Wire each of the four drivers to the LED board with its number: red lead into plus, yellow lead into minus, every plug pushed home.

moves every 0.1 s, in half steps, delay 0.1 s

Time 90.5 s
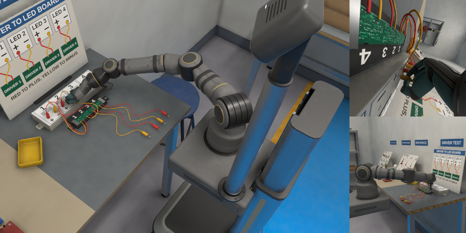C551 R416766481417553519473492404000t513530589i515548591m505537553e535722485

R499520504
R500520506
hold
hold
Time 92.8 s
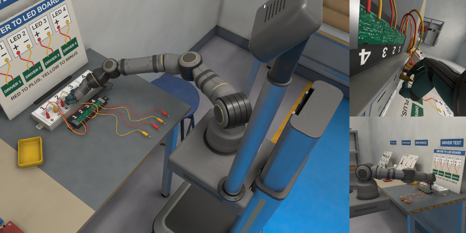C551 R416766480417553519473492404008t514525590i515552592m505538553e535721486

Rm500498506
Ri500501500m500499506
R502498499m500500504
hold
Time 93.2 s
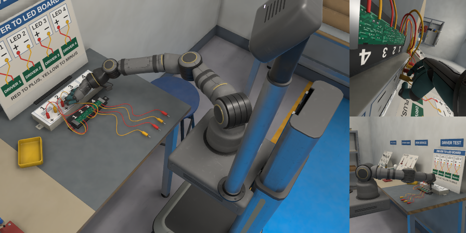C551 R416766480417553519473492404010t514523590i514556592m505536560e535721486

R506494498499500496500
R510488499497502488500m500500501
R518478497496504478500
R529468493494506466500
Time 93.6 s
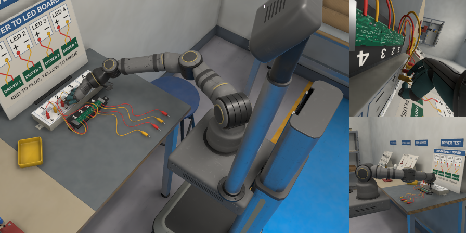C551 R417765480420556519472492404010t514523590i514556592m505536562e535717486

R543458489493506461500
R561454486491508457500
R575456484491508455500
R583460484491510455500
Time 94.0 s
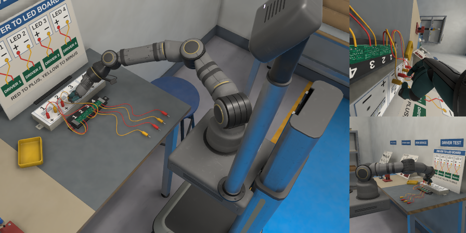C551 R425759478435574519467495406010t514523590i514556592m505536562e537699486

R587468483489510455500
R587472485489510455500
R589478482487510456500
R589482482487510456500e528446483
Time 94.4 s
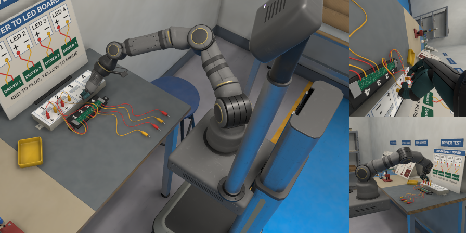C551 R440754475457589517461499408010t514523590i514556592m505536562e542685482

R588486480485510456500
R589490482485510456500
R589496482483512457500
R589500482483512457500
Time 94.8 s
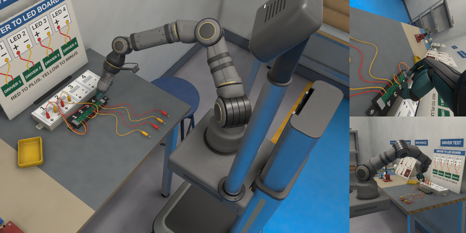C551 R456752472482598512455502411010t514523590i514556592m505536562e547677480

R589504482483512457500
R589510482483512457500
R589514482481512458500
R587520483481514458500
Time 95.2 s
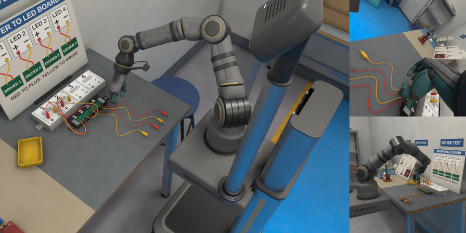C551 R472753468507600502449506414010t514523590i514556592m505536562e550673478

R585526483479514458500
R582534482480514460500
R578544483480514460500
R572552483480514460500
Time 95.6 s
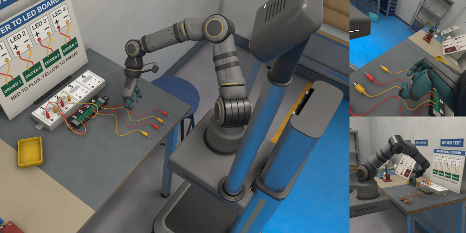C551 R488758465531595489444509418010t514523590i514556592m505536562e552673479

R560558484478514461500
R543558489478516461500
R527552494479516464500
R516540497483512470500
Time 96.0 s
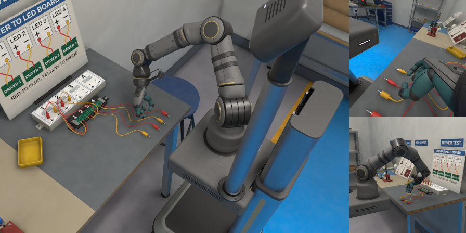C551 R498767462550583474439512422010t514523590i514556592m505536562e549681483

R508526498487508479500
R502514499
hold
hold
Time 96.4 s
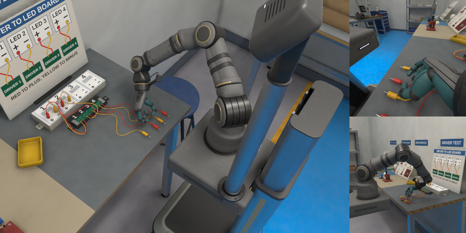C551 R500771461558574465437514424010t514523590i514556592m505536562e546685484

hold
R516512489500502500500
R527524479
R532532476
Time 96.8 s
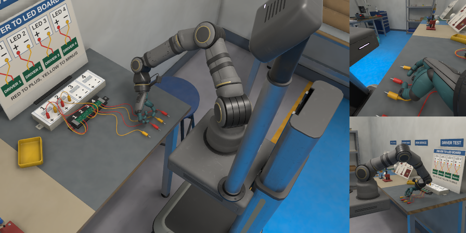C551 R501772460558574465436514424010t514523590i514556592m505536562e546685484

R523532481500502500500
R513526488
R505518496
R502510499
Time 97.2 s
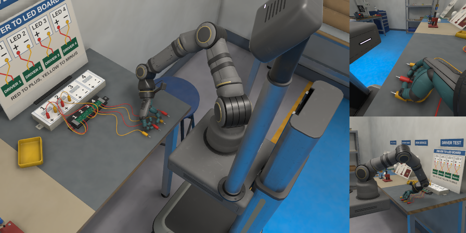C551 R505778457557574464435514425010t514523590i514556592m505536562e548686485

hold
Rt500501501
Rt500503501i500497500
Rt500505500i501495499
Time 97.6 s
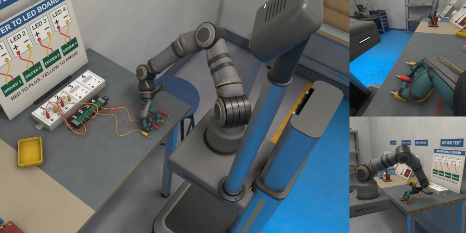C551 R505778457557574465435514425010t515523591i514556592m505536562e548687485

Ri500495500
Ri501495500
Ri501495500
Rt499501500i501495500
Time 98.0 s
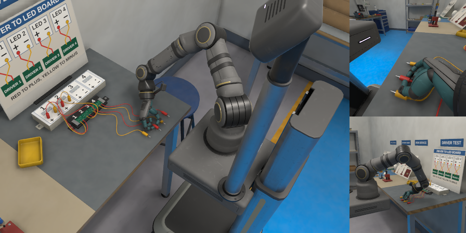C551 R505778457558574465435514425003t516527590i515550592m505536562e548687485

Rt498502500i500495500
Rt499501500i499500500
Rt499501499i500498498
Rt499503498i501497497m500500498
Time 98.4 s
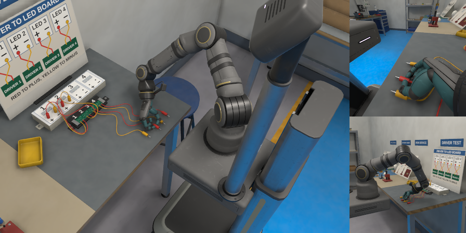C551 R505778457557574465435514425002t516528591i515548592m505536562e548687485

R500500500i501496498m500500497
R500494500i501496498
R500486500t499504499m500500497
R500474500i500496499m500500497
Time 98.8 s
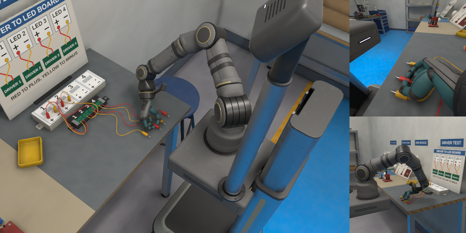C551 R505778457557574465435514425002t515527590i516547591m505536559e548686485

R500466500t500502499i500497499
R501472502m500501498
hold
hold
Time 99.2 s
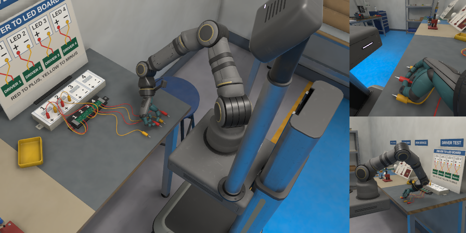C551 R505773457557574465435514425002t515527590i515547592m505537556e549683484

R500498500
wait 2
R500488500504496507500
R497474503508492514500t501503499m500500501
R490456509516488525500
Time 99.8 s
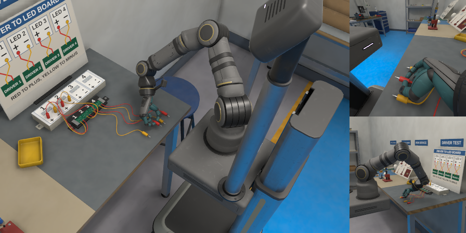C551 R505772457556575466436514424002t515527590i515547592m505537556e550681483

R478444519520486532500
R463436532521484537500
R448432542521484537500
R434434551522484539500
